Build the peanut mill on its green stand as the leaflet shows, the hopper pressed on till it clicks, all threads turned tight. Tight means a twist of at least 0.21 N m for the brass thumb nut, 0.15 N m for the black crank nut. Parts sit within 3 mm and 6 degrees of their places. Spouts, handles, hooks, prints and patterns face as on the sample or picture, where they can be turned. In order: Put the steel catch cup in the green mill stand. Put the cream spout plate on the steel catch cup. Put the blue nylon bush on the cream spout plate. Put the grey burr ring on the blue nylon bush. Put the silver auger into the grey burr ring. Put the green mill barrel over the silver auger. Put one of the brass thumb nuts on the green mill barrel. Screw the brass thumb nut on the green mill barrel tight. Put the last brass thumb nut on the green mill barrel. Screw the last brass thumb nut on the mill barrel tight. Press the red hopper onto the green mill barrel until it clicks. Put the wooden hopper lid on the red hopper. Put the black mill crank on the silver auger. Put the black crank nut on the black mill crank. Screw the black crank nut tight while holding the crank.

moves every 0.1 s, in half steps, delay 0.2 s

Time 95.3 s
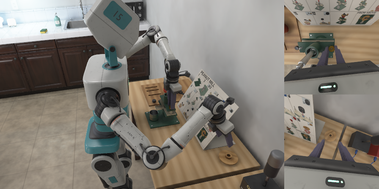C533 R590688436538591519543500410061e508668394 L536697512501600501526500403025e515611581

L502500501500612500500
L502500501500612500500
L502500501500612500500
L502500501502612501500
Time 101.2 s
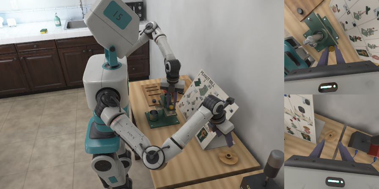C533 R590689436538591519543500410061e508668394 L536697512500600501597500476025e511604577

hold
L503500499500542500500
L503500499500586500500
L503500499500604500500
L503500499500606500500
L503500499500606500500
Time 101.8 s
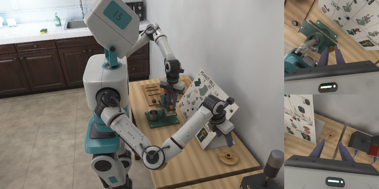C533 R590689436538591518543500410061e508668394 L536697512500600501580500440025e513606579

L503500499500606500500
L503500499501606503500
L503500499501606503500
L503500499500606500500e508520507
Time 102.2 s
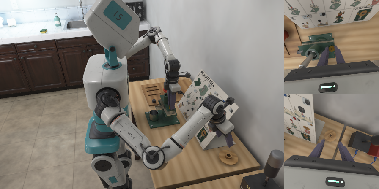C533 R590688436538591518543500410061e508668394 L536697512501600500514500401025e515612582

L502500501500606500500
L502500501500604500500
L502500501500604500500
L503500499500604500500
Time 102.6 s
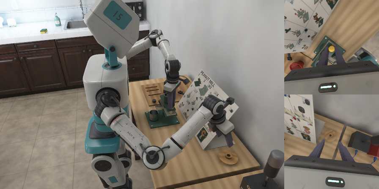C533 R590688436538591519543500410061e508668394 L536697512500600501440501420025e518617583

L502500501500604500500
L502500501500604500500
L502500501502602501500e504514502
L502500501502602501500
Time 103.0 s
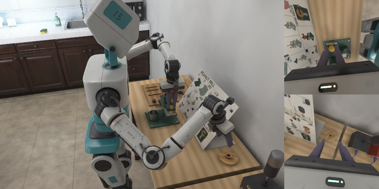C533 R590689436538591519543500410061e508668394 L536697512501600500400501495025e520624585

L502500501502604501500
L502500501502604501500
L502500501502602501500
L502500501502602501500
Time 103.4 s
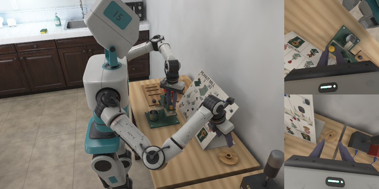C533 R590689436538591518543500410061e508668394 L536697512501600500419500559025e520626585

L502500501502604501500e503510497
L503500499502604501500
L503500499502604501500
L503500499502604501500
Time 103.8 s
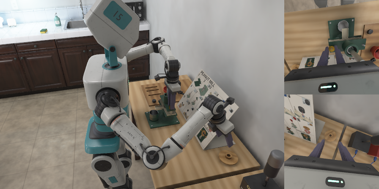C533 R590688436538591519543500410061e508668394 L536697512501600500484500599025e521630586

L503500499502602501500
L503500499503602499500
L503500499501598498514
L503500499501568498500
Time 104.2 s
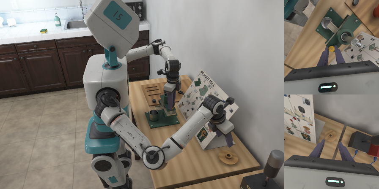C533 R590688436538591519543500410061e508668394 L536697512500600500557500582025e522633586

L503500499501534498500e500494496
L503500499501512498500
hold
L500500500500500500500
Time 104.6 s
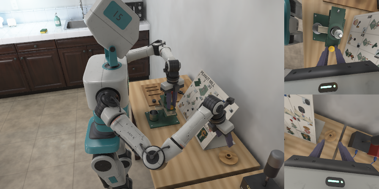C533 R590689436538591518543500410061e508668394 L536697512500600500586500550037e522635586

hold
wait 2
L500500500500454500500
L500500500500406500500
L500500500500390500500
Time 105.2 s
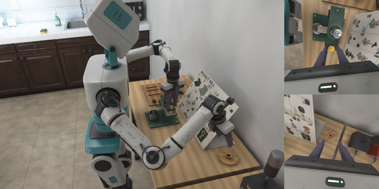C533 R590689436538591519543500410061e508668394 L536697512500600500587499550039e522634586

L500500500500390500500
L500498500500390500500
L500498500500388500500e496480500
L500500500499388497500
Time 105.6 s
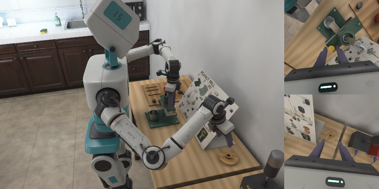C533 R590689436538591519543500410061e508668394 L536697512500600501529499596039e522632585

L500500500499390497500
L500500500500390500500
L500500500500388500500
L500500500498388499500e494478498
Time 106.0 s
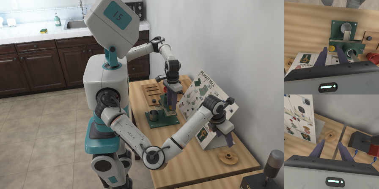C533 R590689436538591519543500410061e508668394 L536697512501600501440500580039e521628585

L500500500498390499500
L500500500498390499500
L500500500498390499500
L500500500500390500500
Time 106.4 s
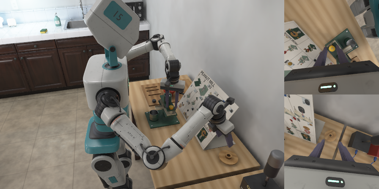C533 R590689436538591519543500410061e508668394 L536697512501600501402500519039e520624585

L500500500500388500500
L500498500500388500500e490470494
L500500500501390498500
L500500500501390498500
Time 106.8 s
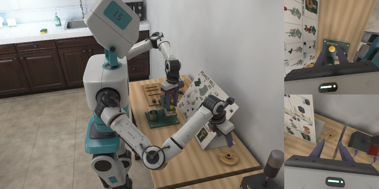C533 R590689436538591519543500410061e508668394 L536697512500600501420501440039e519621584

L498500499498390499500
L500498500498388499500
L499500502500388500500
L500500500500390500500
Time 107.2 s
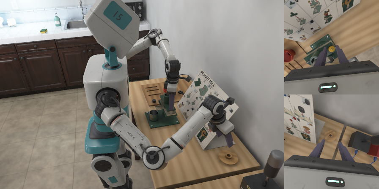C533 R590689436538591518543500410061e508668394 L536697512501600501491501400039e517615583

L500500500500390500500
L500500500500390500500e483466484
L500500500501396498461
L500498500501428498500
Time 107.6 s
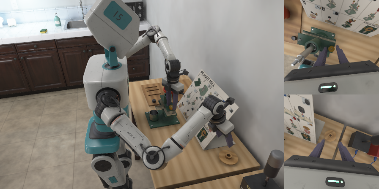C533 R590689436538591518543500410061e508668394 L536697512500600501568500427039e514610581

L500500500500464500500
hold
hold
hold
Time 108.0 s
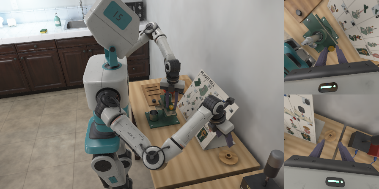C533 R590689436538591519543500410061e508668394 L536697512500600501596500473025e511604578

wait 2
L503500499500546500500
L503500499500592500500
L503500499500608500500
L503500499500610500500
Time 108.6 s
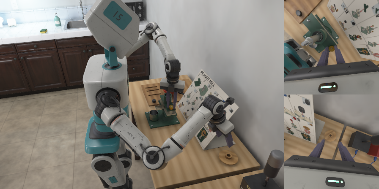C533 R590689436538591519543500410061e508668394 L536697512500600501588500453025e513607579

L503500499500612500500
L503500499500612500500
L503500499502612501500
L503500499502612501500
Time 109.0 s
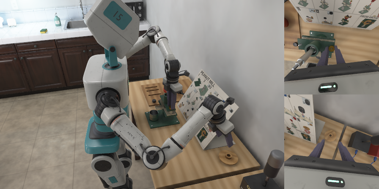C533 R590688436538591519543500410061e508668394 L536697512501600501536500407025e515612582

L503500499500612500500e509522506
L503500499500612500500
L502500501500612500500
L502500501500610500500
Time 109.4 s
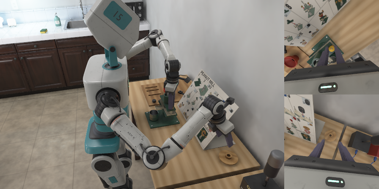C533 R590689436538591518543500410061e508668394 L536697512501600501455501410025e518618584

L502500501502610501500
L502500501502610501500
L502500501502610501500e506516502
L502500501501610503500
